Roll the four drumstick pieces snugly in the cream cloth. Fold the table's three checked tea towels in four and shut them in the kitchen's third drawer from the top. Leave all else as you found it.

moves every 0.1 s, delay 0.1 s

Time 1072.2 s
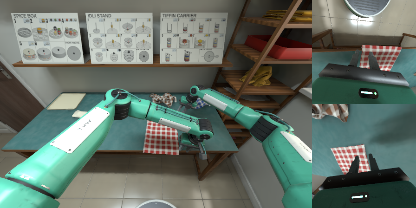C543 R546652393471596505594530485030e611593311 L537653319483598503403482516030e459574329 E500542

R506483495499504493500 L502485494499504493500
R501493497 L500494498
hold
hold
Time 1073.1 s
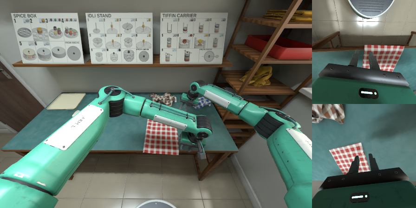C543 R547649390476597507595525480033e615590309 L536651318487599505403486521033e454571330 E500542

R495496471506515496500 L479499496509517500500e485486504
R495496471505515496500e514498490 L479499496508517500503e486486503
R495497472505515496500e511497492 L479500497508517500500e486487503
R495497473505515496504 L479500497508517500500
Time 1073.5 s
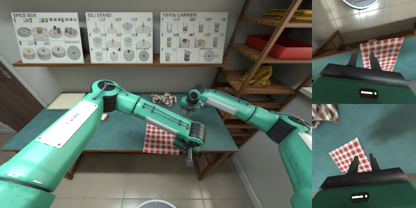C543 R546647379485597519590522461034e622589304 L528650317490598520411482543036e448565332 E500542

R495498471505515496500 L479501496508517500500
R495496472505515496500 L479499497509517500504
R495496472505515496500 L479500496509517500500
R495499472506514498503 L479501497509515502500
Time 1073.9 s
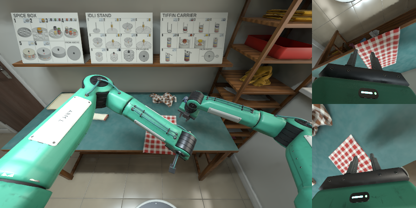C543 R544646367496596529580520444038e625591301 L519651316498594534424476561040e442561333 E500542

R493503472508512502500 L480504498509513505500
R493507472510511506500 L480506499510512508503
R493507472511511507500 L480507499511512509500e511491499
R493507473511511507503 L480507499511512509500
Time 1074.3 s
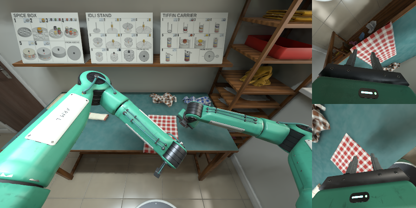C543 R541648356498591541568531434041e628596296 L511653316499588547440462570043e444557333 E500542

R492507473512510507500 L479506499511512509500
R492507473512510507500 L479507499510511509500
R492507473511510507500 L479507499511511509500
R492507473511511506503 L480506499511512509504e505509500
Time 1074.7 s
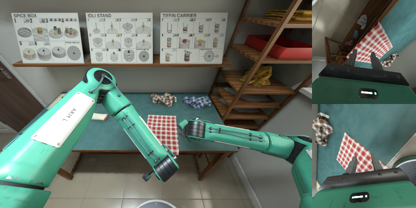C543 R538651345497582557553550431044e630604289 L503656316497580560459444572043e450556332 E500542

R492507472511511506500 L480506499511512509500e496518502
R491507472512511507500e496514494 L479507499511511509500e497518501
R492507473512510507500e493526485 L479507499511511509500e501515500
R493510477513508507500e494531478 L481509500511511507500e500519499
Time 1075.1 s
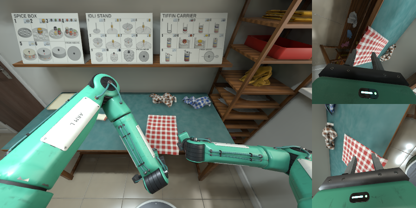C543 R535654334499571570536565434047e627614284 L494659316499569573479429567047e450564332 E500542

R494517480514505509500e498527474 L484512501513510505500e501525499
R494521483515503510500e501519474 L486514502515509503500e490538498
R494523484515502510500e501518474 L488515502516509503500e464556496
R493523484515501510500 L486515502516509503500e444564491
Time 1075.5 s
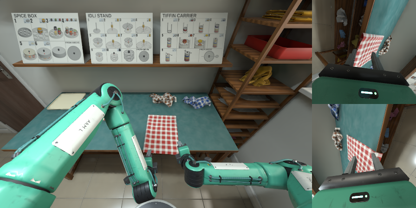C543 R532662326497556583522581446047e626624273 L488664318507553584494416554047e443580332 E500542

R493523485516501510500 L485515502515509503500e441559485
R494522484516501510500 L486515503515509502500e444551480
R495522484516502510500 L487515503516510502500e449543477
R496517487512501508500 L489511501513508502500e463530481
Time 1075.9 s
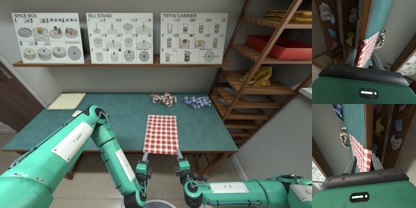C543 R531672319492535594508594466047e624631264 L483671319517534593503406534047e421602324 E500542

R497508493506500504500 Le482513490
L499500500502501500500
hold
hold
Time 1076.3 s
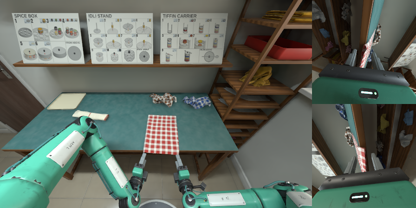C543 R530675317491526596503596474047e623633262 L481674319521526594506403525047e416606322 E500542

hold
R499500505 L501500504500500500497e496499500
R499501511 L502501509e492500498
R499502514 L503501512500500500495e490500498
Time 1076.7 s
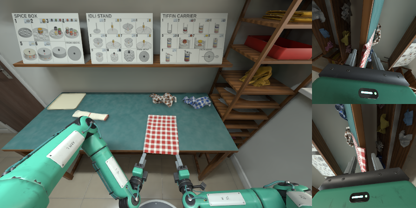C543 R529676318491526596503596474047e623633263 L481674321521526594506403525044e415606322 E500542

R499502513500500500497 L502501511500500500493e490501497
R499500512 L502501510e490501497
R499498511 L502500510500500500497e490500497
R500499511 L501500510e490500497
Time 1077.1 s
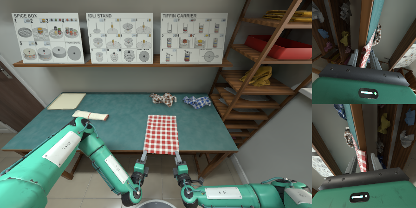C543 R529676324491526596503596474044e622632265 L483674325521526594506403526034e411606320 E500542

R500499511500500500488 L501500509500500500490e491501497
R500497507 L500500506
R499496502500500500488 L500499502500500500490
R500496499
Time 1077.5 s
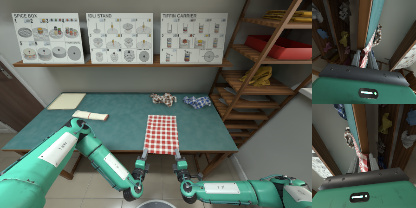C543 R529676328491526596503596474020e622632267 L483675329521527594506404526014e408607319 E500542

R500496499
R500497499
hold
hold
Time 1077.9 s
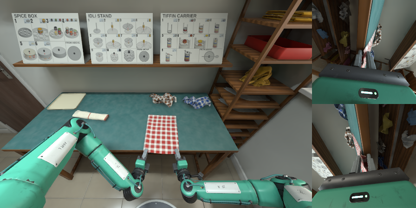C543 R530675328491526596503596474020e623631267 L483675329521527594506404526014e408607319 E500542

hold
hold
hold
R500500499
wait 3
R500499499500500500490 L500499499500500500493
R500499499500500500490 L500499499500500500493
R499499499500500500493
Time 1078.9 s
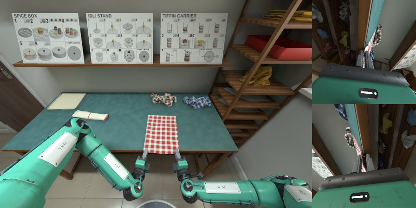C543 R530675328491527596503596474014e623631267 L483674329521527594506404526004e408607319 E500542

R499499500500500500493 L499500499500500500495
R500499500500500500494
R500500499500500499494
R500500499500500499494
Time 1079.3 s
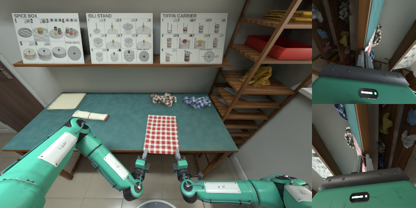C543 R530675328491527596503596474012e623631267 L483674329521526594506404526003e408607319 E500542

hold
R499499499500500500500
L499500499500500500500
hold
R500500499500500500514
R500498499
R500495499
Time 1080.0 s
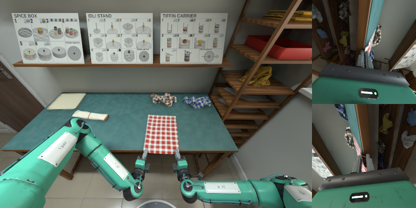C543 R530675328491526596503596474026e623631267 L483674329521526594506403526003e408607319 E500542

R499493499
R499494499
R499494499
R500494499500500500494
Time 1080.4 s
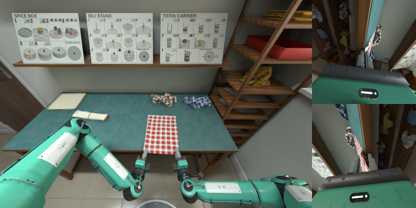C543 R529673328491527596503596474026e623631267 L483674329521526594506403526003e408607319 E500542

R500497499
R500500499501500500492
R499502499
R499503499500500500497
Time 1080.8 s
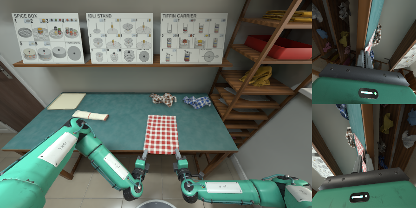C543 R530672328491526596503597474012e623631267 L483674329521526594506403526003e408607319 E500542

R500503499
R500502499500500500497
hold
R499501499
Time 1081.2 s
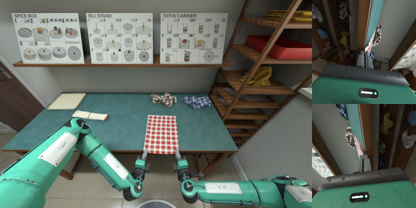C543 R530673328491526596503597474003e623631266 L483674329521526594506403526003e408607319 E500542

hold
R499501499
hold
hold
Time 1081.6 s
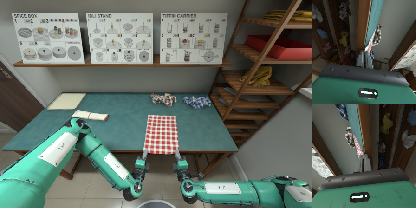C543 R530674328491526596503597474003e623632266 L483674329521526594506404526003e408607319 E500542

R500492500493500500500 L499491500494500500500e485493499
R500483501487500500500 L499481501487500500500e471486497
R499477502484500500500 L499475502484500499500e466482495
R499477502484500499500 L500475502485500499500e470484494
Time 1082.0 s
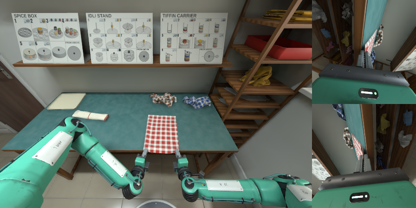C543 R530669328491537592502593463003e625628269 L483670329521538590506407537003e399602318 E500542

R499477502484500500500 L500475502485500500500
R500477502484500500500 L500474501484501500500
R500471501483500500500e501481523 L500469500483500500500
R500466500481500500500 L500464499481500500500
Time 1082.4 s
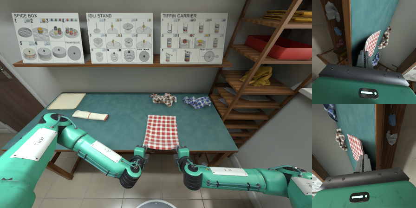C543 R530660329491558581502581442003e627621276 L483659330521558579506419558003e390591319 E500542

R499462499480500500500 L500460498480500499500e484454504
R499462498480501500500 L499460498480500499500
R499462498480501500500 L499461498480500500500
R499463497480500500500 L500461497480500500500
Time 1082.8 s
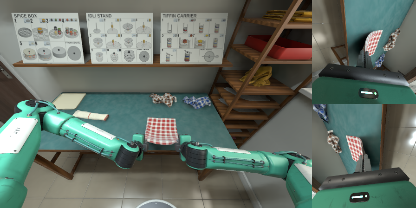C543 R530644329491578562502562421003e626613287 L483643330521577560506438578003e384572320 E500542

R500462494481500500500 L500461493482500500500
R500462490483500500500 L500461490483500500500
R500462487484500499500e492476524 L500462488484500500500e494466495
R499462487484500499500e495466526 L500462488484500500500
